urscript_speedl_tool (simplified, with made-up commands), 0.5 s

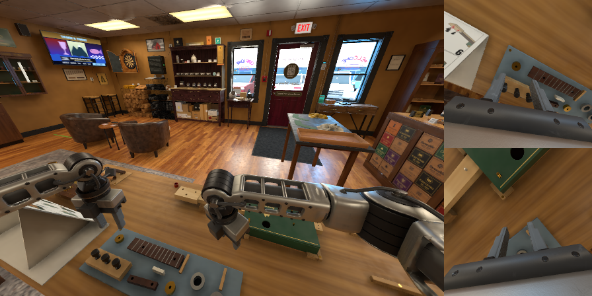R 23 414 264, 14 98 12, 69 -1 -72, 38. L -341 412 307, 0 100 0, 100 0 -6, 50. Base. Camera 514, 0 44 90, 100 0 0

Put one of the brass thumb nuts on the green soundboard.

right: speedl(in_tool([-0.228, -0.078, -0.035, 0.12, -0.24, -1.04]), a=5)
right: rq_move(166)
left: speedl(in_tool([0.000, 0.000, 0.000, 0.00, 0.00, 0.00]), a=5)
left: rq_move(138)
set_base([0.000, 0.000, 0.000])
